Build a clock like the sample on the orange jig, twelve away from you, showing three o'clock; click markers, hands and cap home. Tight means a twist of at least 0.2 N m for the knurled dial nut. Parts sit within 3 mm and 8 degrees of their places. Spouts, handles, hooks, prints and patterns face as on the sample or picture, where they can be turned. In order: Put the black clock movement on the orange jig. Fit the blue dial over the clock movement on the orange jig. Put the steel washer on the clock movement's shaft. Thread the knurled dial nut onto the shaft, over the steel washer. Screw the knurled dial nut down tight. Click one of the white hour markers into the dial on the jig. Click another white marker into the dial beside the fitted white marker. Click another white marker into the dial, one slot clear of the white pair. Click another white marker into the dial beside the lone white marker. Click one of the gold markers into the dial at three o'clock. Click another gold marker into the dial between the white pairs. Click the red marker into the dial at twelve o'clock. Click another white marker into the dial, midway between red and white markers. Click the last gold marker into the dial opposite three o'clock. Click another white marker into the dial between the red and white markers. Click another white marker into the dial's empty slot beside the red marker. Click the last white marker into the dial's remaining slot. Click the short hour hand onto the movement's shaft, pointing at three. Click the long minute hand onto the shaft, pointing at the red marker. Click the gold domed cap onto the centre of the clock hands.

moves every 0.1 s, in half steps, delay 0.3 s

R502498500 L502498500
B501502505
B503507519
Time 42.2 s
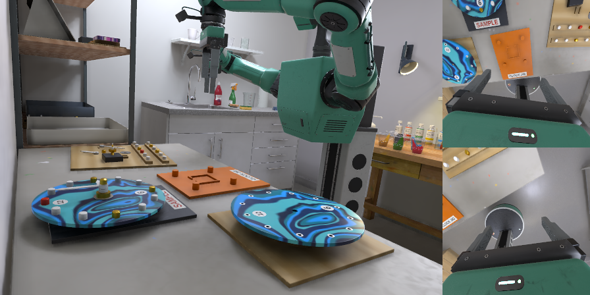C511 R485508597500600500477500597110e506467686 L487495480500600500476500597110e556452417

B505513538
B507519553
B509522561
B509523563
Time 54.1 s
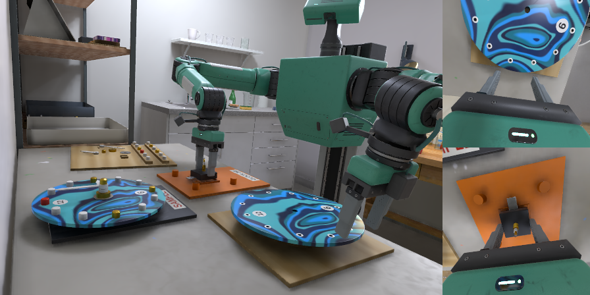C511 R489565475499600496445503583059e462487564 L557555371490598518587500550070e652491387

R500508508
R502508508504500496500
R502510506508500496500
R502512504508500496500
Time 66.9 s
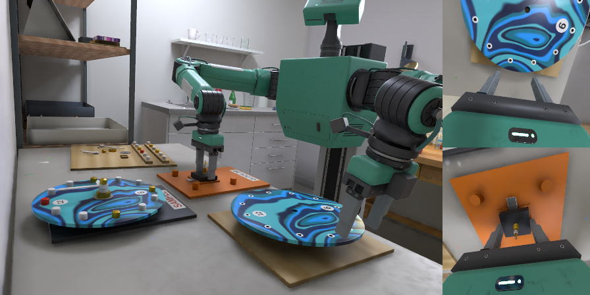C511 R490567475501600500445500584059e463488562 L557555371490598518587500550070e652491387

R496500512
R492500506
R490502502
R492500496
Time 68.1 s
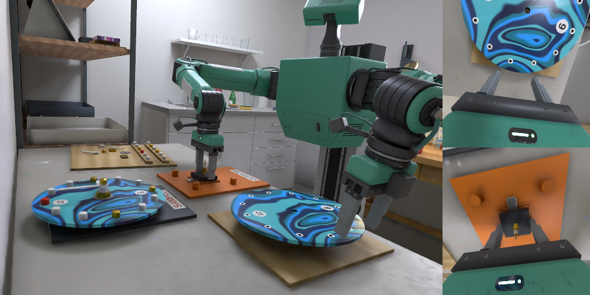C511 R490567475500600501445500583059e463489561 L557555371490598518587500550070e652491387

R498500502
hold
hold
hold
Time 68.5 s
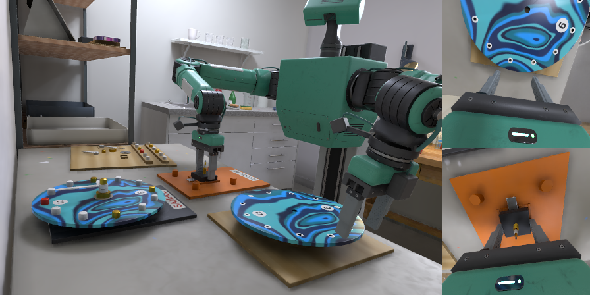C511 R490567475501600500445500583059e463489562 L557555371490598518587500550070e652491387

hold
hold
L500498500
R500498502500500502511 L500500498
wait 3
R500496504
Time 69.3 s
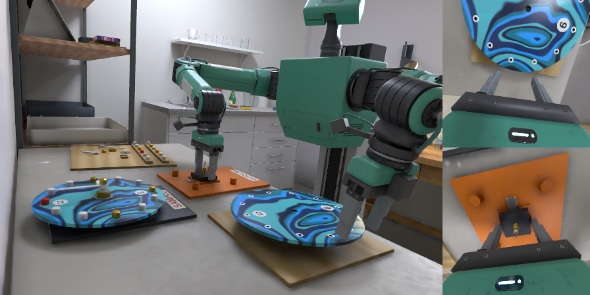C511 R490567475500600500445500584070e463489562 L557555370490598518587500550070e652491387

R500486504
R502470502
R502446502
R502426500498502500500e502458504
R510428490498514498500
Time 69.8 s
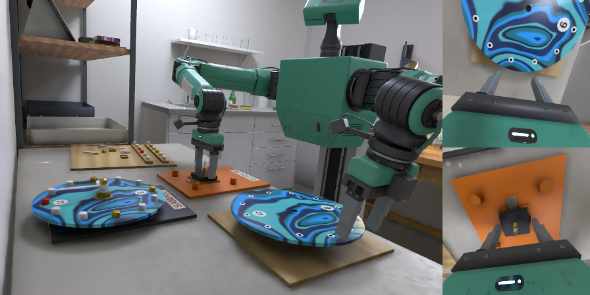C511 R490565475500600500445500584070e463488562 L557555370490598518587500550070e652491387

R517446479498526498500
R523470473498534496500
R523486471496536496500
R525496471496538496500
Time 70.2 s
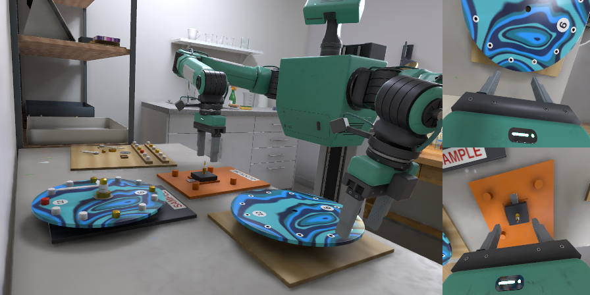C511 R491552474501600499451501587070e463480563 L557555370490598518587500550070e652490387

R525498469496538498500
R525498469496538496500
R525498469496538496500
R525498469496538496500
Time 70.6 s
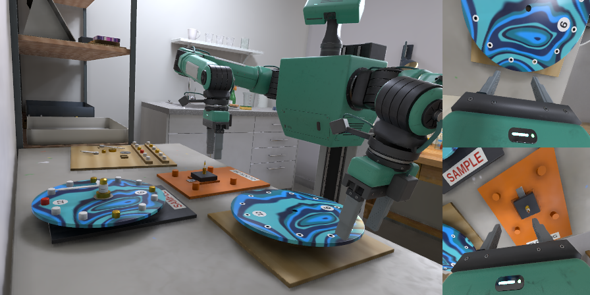C511 R496550467503600497476504597070e465479558 L557555370490598518587500550070e652491387

R525498469496538496500
R525498471496538494500
R525498471498538494500
R525498469498536494500
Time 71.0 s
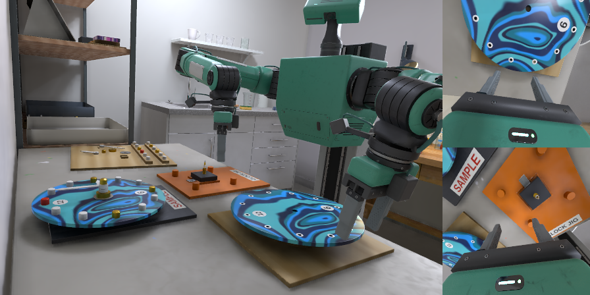C511 R501550460504600493503506600070e468479552 L557555370490598518587500550070e652491387

R527498469498536494500e517500467
R525498469496538494500e515496473
R525498471498538494500
R525498471498538494500
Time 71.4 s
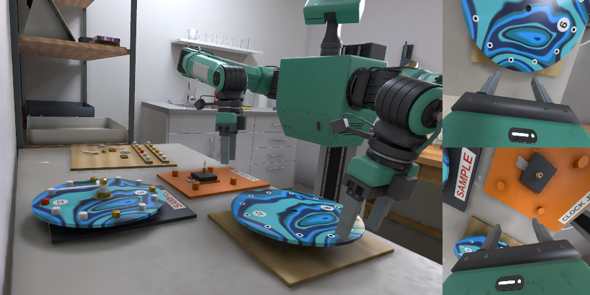C511 R506550453506599491530507595070e470480546 L557555370490598518587500550070e652491387

R525498469498538492500
R525498469498538492500
R525498469498538492500
R527498469498538492500
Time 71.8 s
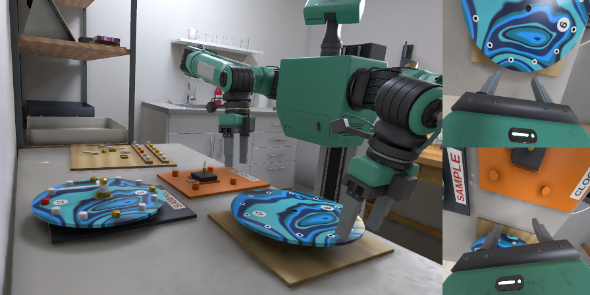C511 R511550447507599487556507583070e473479540 L557555370490598518587500550070e652491387

R525502471498536492500
R523512473500534492500
R519520477500530494500
R513522485498518496500
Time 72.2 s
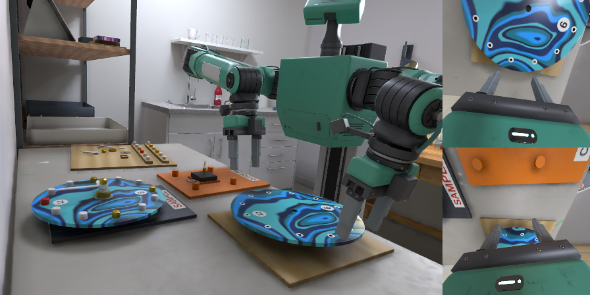C511 R516550439509598484577503564070e477480535 L557555370490598518587500550070e652491387

R506520498
R500512504
R500502504500500500500
R500498502
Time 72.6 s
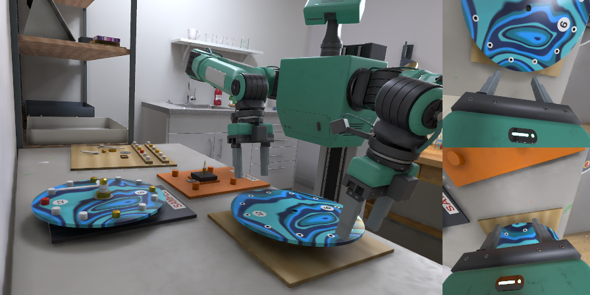C511 R520554435510598482587500550070e480482530 L557555370490598518587500550070e652491387

hold
hold
hold
hold
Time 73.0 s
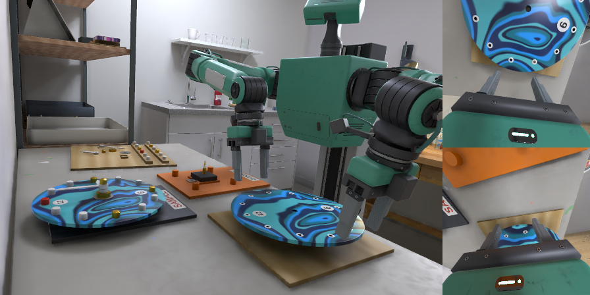C511 R520555435510598482587500550070e480483530 L557555370490598518587500550070e652491387

hold
R504508498 L502508500
R506522492 L504522498
R508534490 L504536500
R508538492 L502540502
R506534496 L500532504
R502524500 L500522504
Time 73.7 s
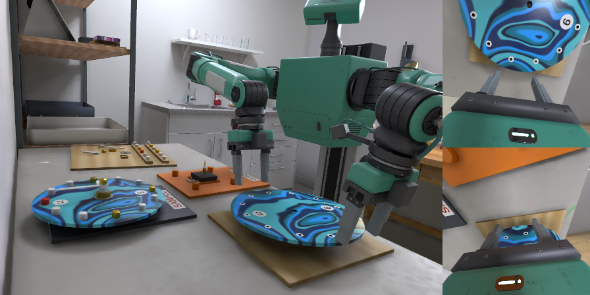C511 R520558434510598482587500550070e480485529 L557558370490598518587500550070e652491387

R504510500 L498510506
R504502496 L496502508
R506498494 L496496512
R506498494 L496496512
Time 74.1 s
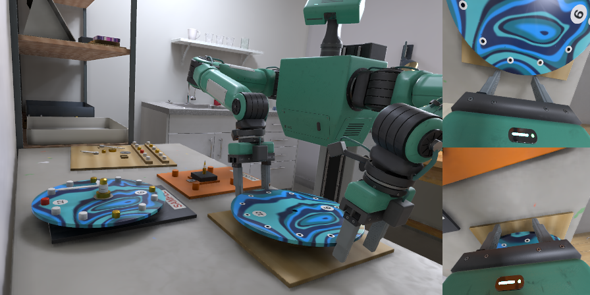C511 R521565433510598482587500550070e482489527 L557565370490598519587500550070e651492387

R506496494 L496496512
R504498494 L496498510
hold
hold
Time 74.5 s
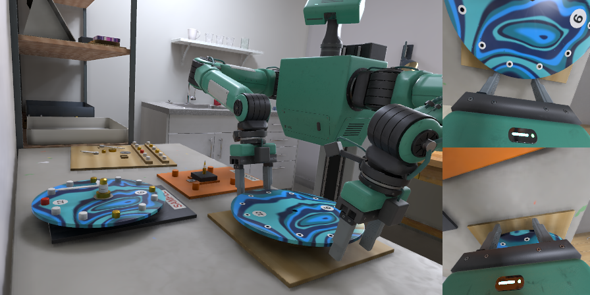C511 R522565431510598482587500550070e483490526 L556565372490598518587500550070e650492387

R506490498 L496490508
R506482498 L498482508
R506468498 L498470508
R506460500 L498460510
R502456504 L495456514
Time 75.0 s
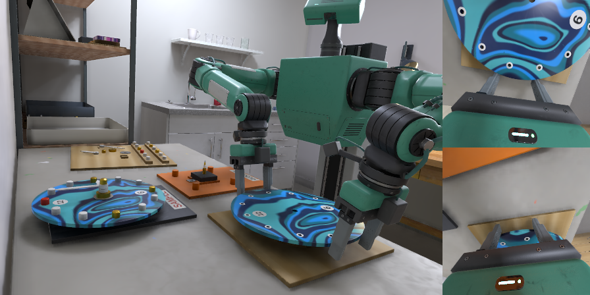C511 R522565431510598483587500550070e483490525 L556565372490598518587500550070e650492387

R496458508 L491458518
R485468521498498498500 L483468533500498502500
R475480535498496498500 L476478549
R468488545498496498500 L468488559502496500500
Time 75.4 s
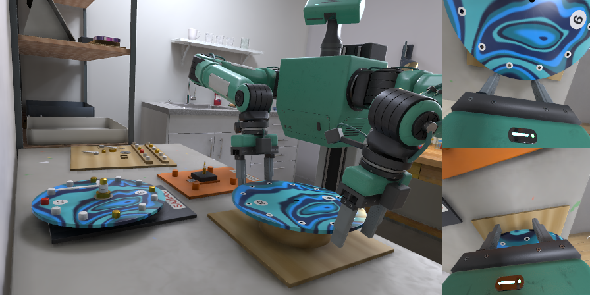C511 R522558431510598483587500550070e483486526 L556558372490598518587500550070e651492387

R464492549498496500500 L466492563502496500500e472492493
R464496549498496500500 L466496565502496500500e474488493
R466496549500496500500 L466494563500496502500
R466496549500496498500e474496547 L466496563502496502500
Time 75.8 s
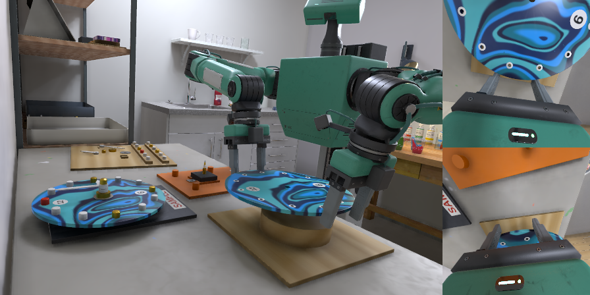C511 R517554437510598483585500552070e478484533 L552554379489598517585500552070e649491387

R464496549498496498500 L466496565502496502500
R464496549498494498500 L466496565502496500500
R464496549 L466496563500496500500
R466496549500496500500 L466496563500496502500
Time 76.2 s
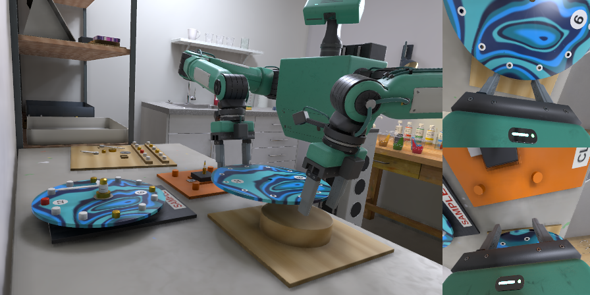C511 R508554448511598483584500555070e471483543 L546554391489598517584500555070e644489385

R466496549498496500500 L466496563502496502500
R466496549498494500500 L466494563502496502500
R464496549 L466496565502496500500
R464496549500496498500 L466496565502496500500e446490496
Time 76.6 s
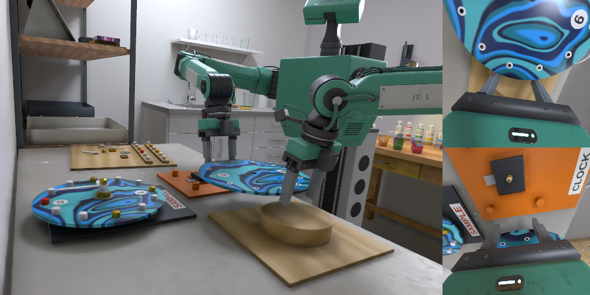C511 R500554458512598484582500558070e466482555 L539554403488598516582500558070e637488384

R464496549498494498500 L466496563502496502500e444490498
R466496549498494500500 L466494563500496502500e446492498
R466496549498496500500 L466496563500496502500e442490500
R466496549500496500500 L466496563502496502500
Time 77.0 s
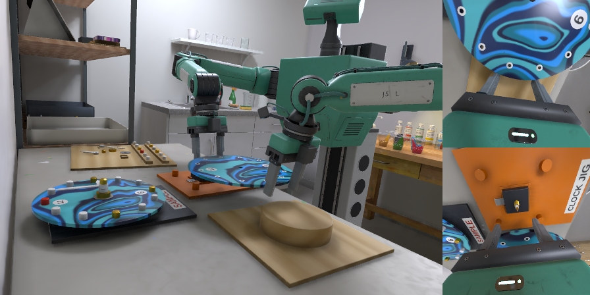C511 R491554468512598484580500560070e462483566 L532554414488598516580500561070e628487383

R466496547500494498500e494502548 L466496563502496500500
R464494547498494500500e496498546 L466494563502496500500
R464496549498494500500e496502552 L466496565500496502500
R466498549e498504548 L466496565500496502500
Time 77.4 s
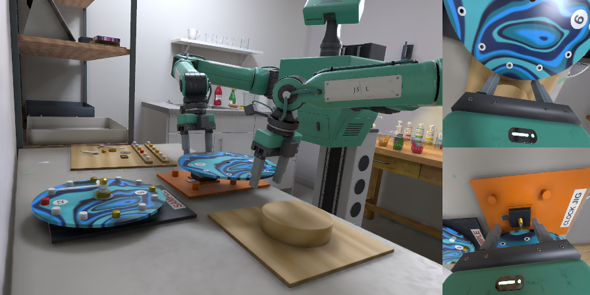C511 R483554479513598484578500563070e460484578 L526554426487598515578500563070e618485383

R466498549498496498500 L466496563502496502500
R468496545498496498500 L468496559502496502500
R472498541500496500500 L470496555
R479502533500496500500 L476500545502498500500
